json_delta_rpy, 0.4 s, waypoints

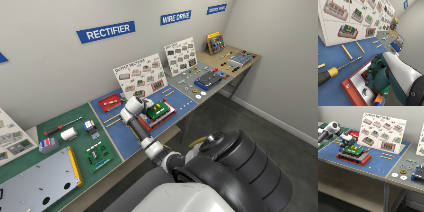R 501 -318 82, 4 -8 -100, 42 -90 9, 8, tips 17 30 107, 21 63 108, 6 44 72, -10 40 63, -22 41 56. Base. Head -40 48. Camera 53 -54 699, 51 -43 -74, -64 -77 0

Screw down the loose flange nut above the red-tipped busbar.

{"arm": {"position": {"x": 2.6, "y": -0.6, "z": 2.5}, "rotation": {"roll": 0.4, "pitch": -0.1, "yaw": 41.3}, "grip": 0.07, "thumb": {"thumb_x": 0.1, "thumb_y": 1.4, "thumb_z": -0.1}, "index": {"index_x": -2.2, "index_y": -0.3, "index_z": -0.3}, "middle": {"middle_x": 0.0, "middle_y": -0.2, "middle_z": 1.9}, "ring": {"ring_x": 0.0, "ring_y": -0.1, "ring_z": 2.4}, "little": {"little_x": 1.1, "little_y": -1.7, "little_z": 3.1}}, "base": {"forward": -0.1, "left": -0.1, "turn_left": 0.0}}
